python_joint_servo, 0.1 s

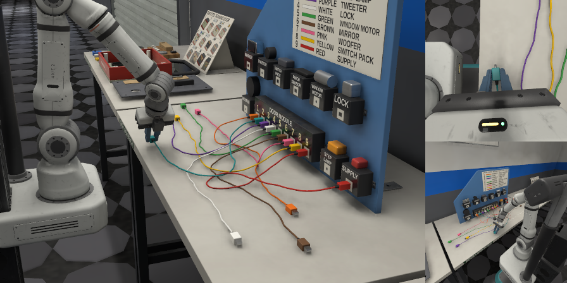R joints 6 -1 142 39 53 -129, 343 82 33, -4 52 -86, 100 8 0, 17. Torso joints 365. Base. Camera 36 -1516 604, 29 90 -34, 95 -31 -1
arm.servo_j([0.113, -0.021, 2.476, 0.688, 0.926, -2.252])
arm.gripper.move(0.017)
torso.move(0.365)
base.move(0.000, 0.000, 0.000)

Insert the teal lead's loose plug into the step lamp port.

arm.servo_j([0.213, -0.042, 2.423, 0.667, 0.971, -2.175])
arm.gripper.move(0.000)
